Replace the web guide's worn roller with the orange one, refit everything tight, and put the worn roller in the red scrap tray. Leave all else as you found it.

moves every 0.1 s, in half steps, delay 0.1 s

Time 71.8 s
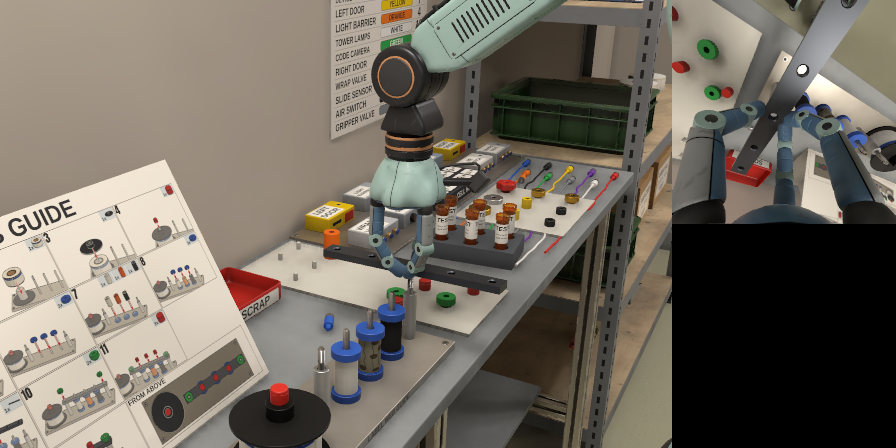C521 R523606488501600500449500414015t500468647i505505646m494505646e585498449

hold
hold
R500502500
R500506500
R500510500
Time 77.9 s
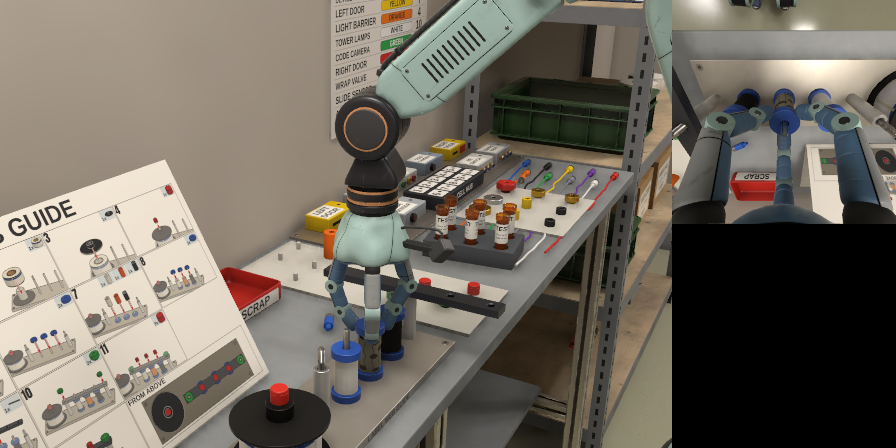C521 R511614467500600500413500451029t500478646i520511646m480511646e578500448

R500458500
R500466500
R500476500
R500490500
hold
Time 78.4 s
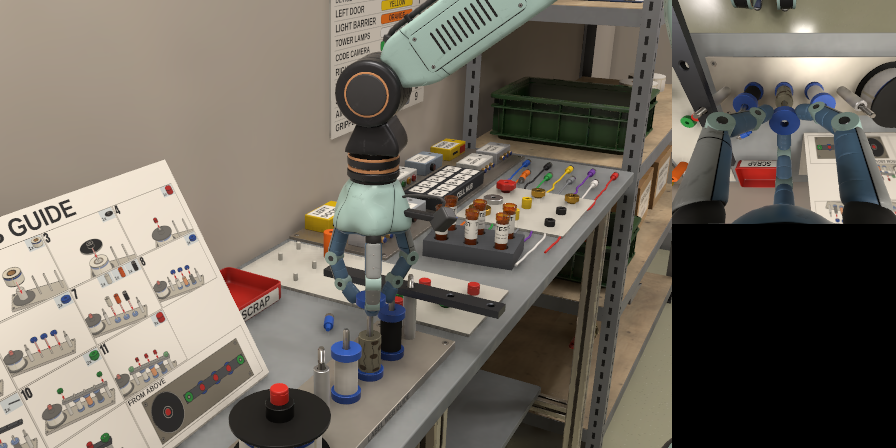C521 R511606467500600500413500451029t500478646i520511646m480511646e582499447

hold
R491500485
R481500468
R468500448
R458500431
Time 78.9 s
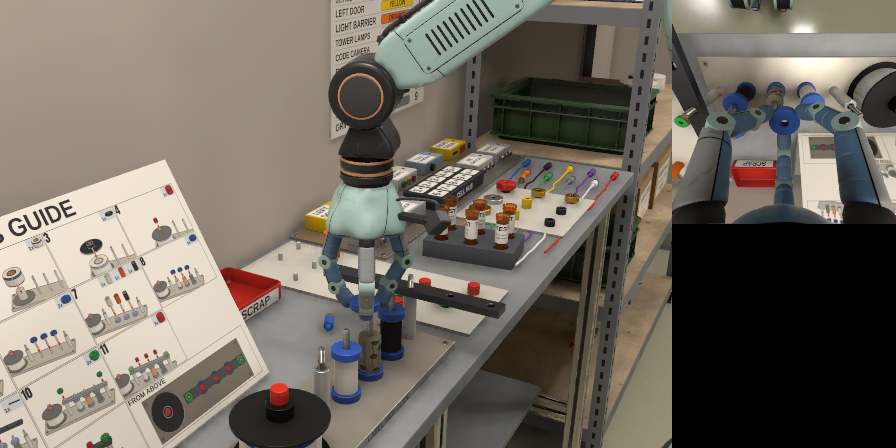C521 R507606460500600500413500451029t500478646i520511646m480511646e579499446

R454500424
R455500426
R465502443
R477504461
R489502480
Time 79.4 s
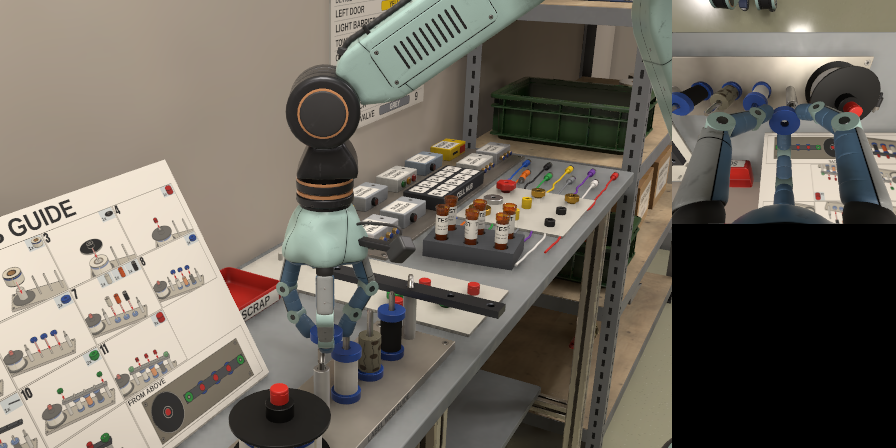C521 R497607444500600501413500451029t500478646i520511646m480511646e573502444

hold
hold
hold
R500510500i483492492m516489492
R500518500
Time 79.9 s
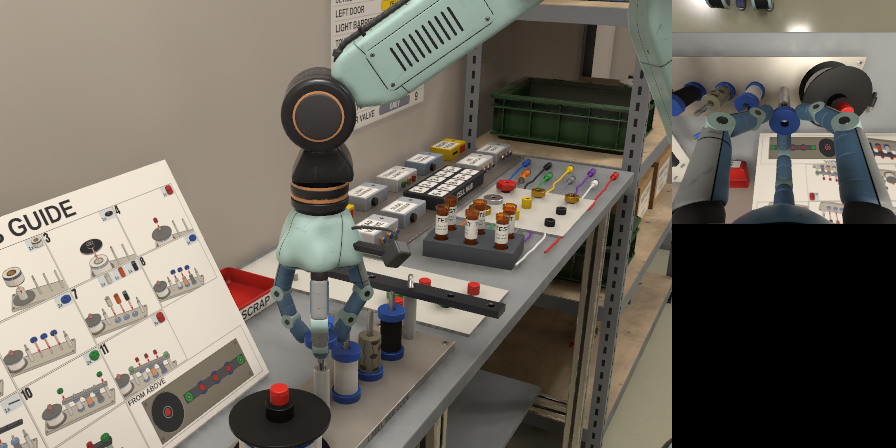C521 R496607442500600500413500451029t500478646i520511646m480511646e572502443

R500524500
R502526501
R500526500
R500524500
R500514500
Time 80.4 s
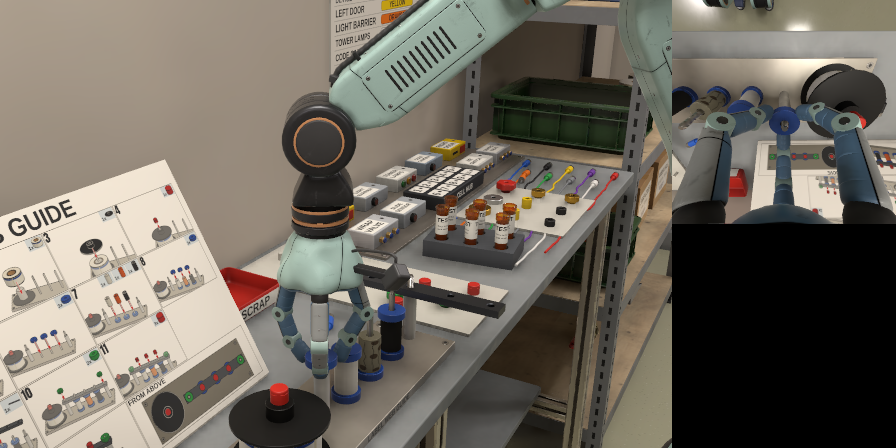C521 R496614442500600500413500451029t500478646i520512646m480511646e568504444

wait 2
R500502500t500510496i488493495m513492494
Rt500503499i496497499m504497499
Rt500499500i501501500m499500500
Rt500497500i503502500m497502500
Rt500495500i504503500m496502500
Rt500492500i506503500m494504500
Rt500494500i504502500m496503500
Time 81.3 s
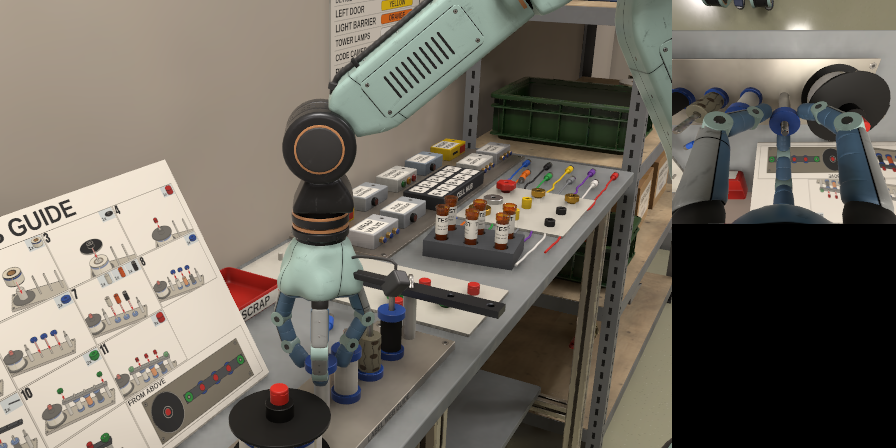C521 R496615442500600500413500451036t500475646i523514646m477513647e568504444

Rt500497500
R500498500i501500500
R500488500
R500474500
R501460502
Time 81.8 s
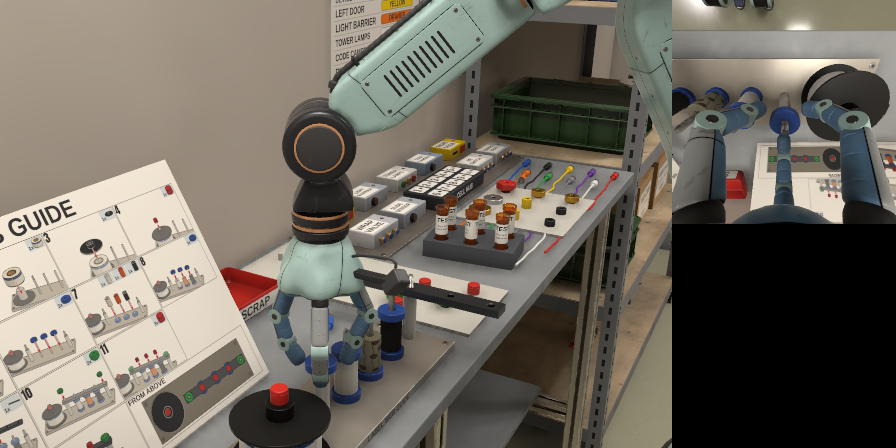C521 R496614442500600500413500451046t500469647i527516646m473515647e568503444

R506450510m501500500
R521452537t500504499i495497499m506497498
R537462563t500503500i498499500m502499500
R546480578t500505499i494497498m506496498
R547498581t500499500i501500500m499500500
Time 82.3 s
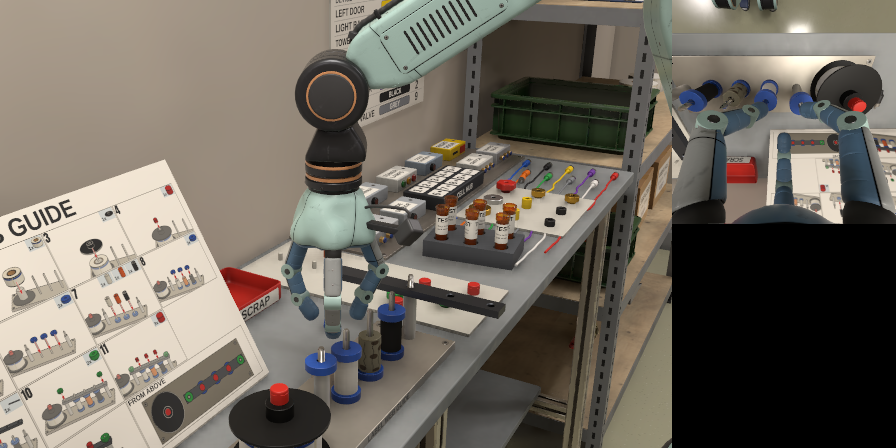C521 R502602452499600500413499451040t500472646i524514646m476514646e580499445

R542518569t500499501i501500501m499501501
R531532554
R517534531
R507530512
R501518502
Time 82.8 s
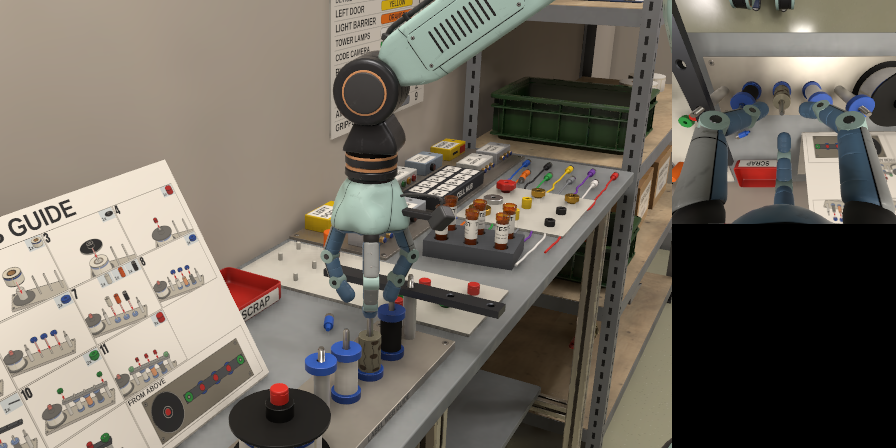C521 R510607466500600499413500451041t500471647i525514647m475514647e581499447

hold
hold
hold
R500514500
R500528500
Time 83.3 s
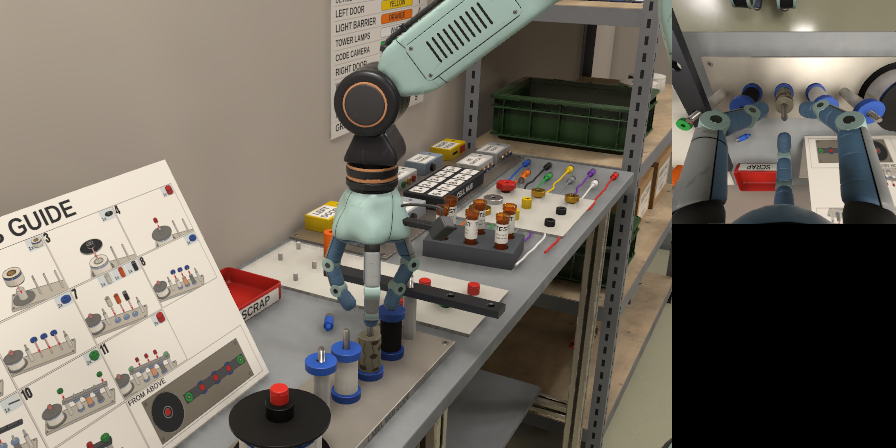C521 R510610467500600500413500451041t500471647i525514647m475515647e580499447

R500542500
R500548500
R500542500
R500528500
R502514501
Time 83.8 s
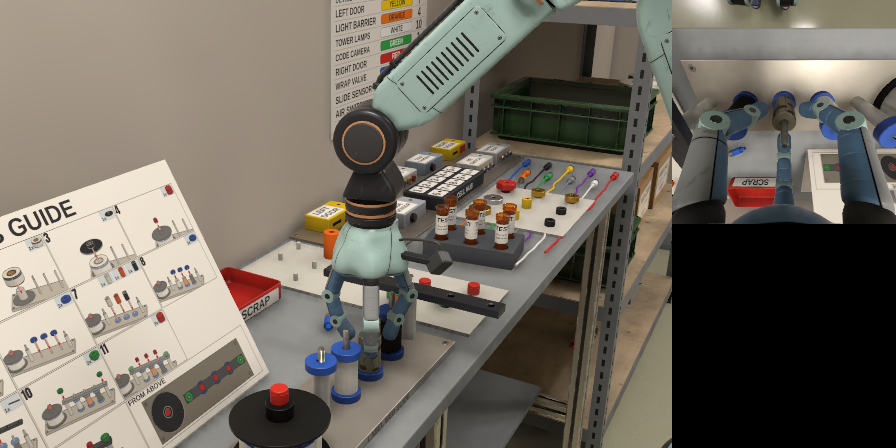C521 R510621467500600500413500451041t500471647i525514647m475515647e574502449

hold
hold
Rt500506500i495497500m505497500
hold
Rt500506500i495497500m505497500
Rt500506500i495497500m505497500
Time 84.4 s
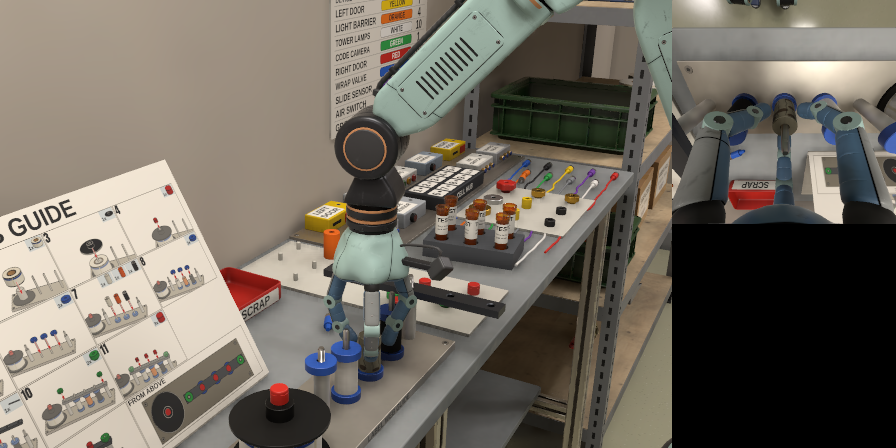C521 R511621467500600500413500451032t500477647i521512647m479512647e573502449

Rt500506500i495497500m505497500
Rt500506500i495497500m505497500
Rt500505498i495497498m505497498
Rt500511494i486492492m513492492
Rt500517491i479488487m521488487
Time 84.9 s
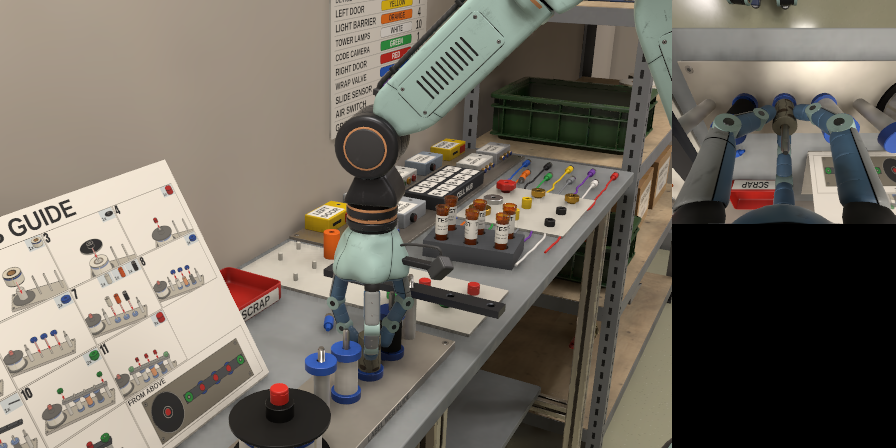C521 R511621467500600500413500451024t500481648i518510648m482511648e573502449

Rt500518491i478487486m522487486
Rt500517491
R500490500i478488487
R500476500
R498458499
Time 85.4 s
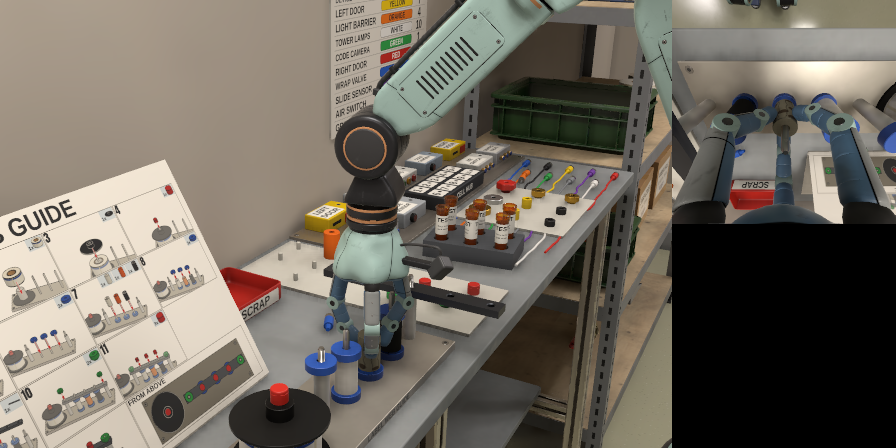C521 R511620467500600500413500451022t500483646i517509647m483509646e575501449

R498442499
R498430499
R501426498m522489487
R498440499
R498460499
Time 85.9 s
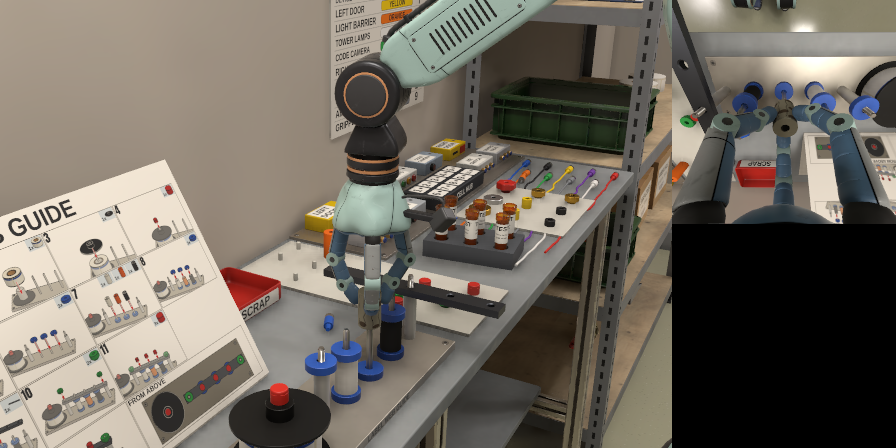C521 R511605467500600500413500451022t500483646i517509647m483509646e583499446

R500480500
R500494500
hold
hold
R499488510
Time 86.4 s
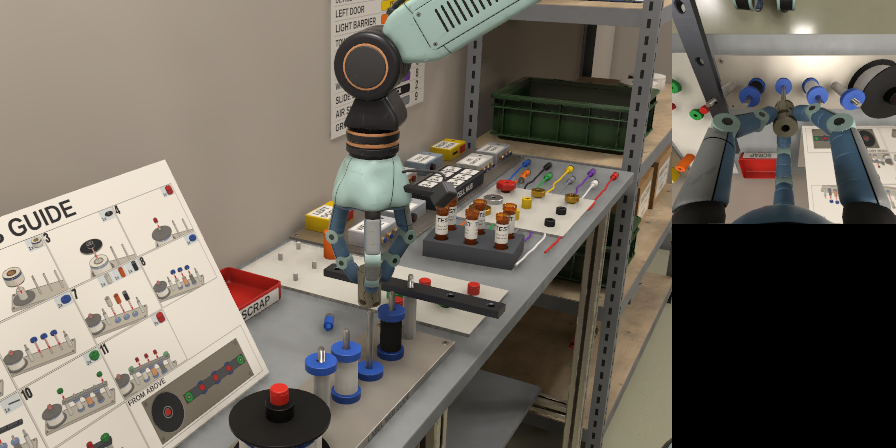C521 R511599467500600500413500451021t500483646i517509647m483510646e585498446

R502478525
R503482552t500516492m523490487
R503490577
R503498600
R505500617
